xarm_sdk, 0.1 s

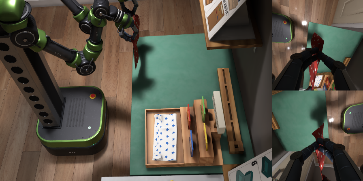R 532 -91 270, 21 6 -98, -98 7 -21, 0, tips 0 -5 147, 12 5 147, -12 6 147. L 529 96 270, 22 -6 -97, 97 8 21, 0, tips 0 5 147, 12 -5 147, -12 -5 148. Base. Camera 675 -1255 1433, -8 58 -81, 100 1 -9
right.set_servo_cartesian([531.6, -90.7, 270.0, -167.9, 4.1, -93.2])
right.set_gripper_position(0)
right.move_thumb(0.0, -4.6, 146.7)
right.move_index(11.5, 5.5, 147.3)
right.move_middle(-11.5, 5.7, 147.3)
left.set_servo_cartesian([529.3, 95.8, 270.3, 167.8, 4.4, 93.7])
left.set_gripper_position(0)
left.move_thumb(0.0, 5.3, 146.9)
left.move_index(11.5, -5.2, 147.4)
left.move_middle(-11.5, -4.8, 147.7)
base.move(0.0, 0.0, 0.0)

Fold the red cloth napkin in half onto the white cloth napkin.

right.set_servo_cartesian([531.5, -91.6, 269.9, -167.9, 4.2, -93.2])
right.move_thumb(0.0, 12.0, 138.2)
right.move_index(11.5, -6.7, 141.9)
right.move_middle(-11.5, -6.5, 141.9)
left.set_servo_cartesian([529.3, 95.0, 270.4, 167.8, 4.3, 93.8])
left.set_gripper_position(2)
left.move_thumb(0.0, -11.7, 138.3)
left.move_index(11.5, 6.9, 141.8)
left.move_middle(-11.5, 8.6, 141.1)
base.move(0.0, -40.1, 0.0)
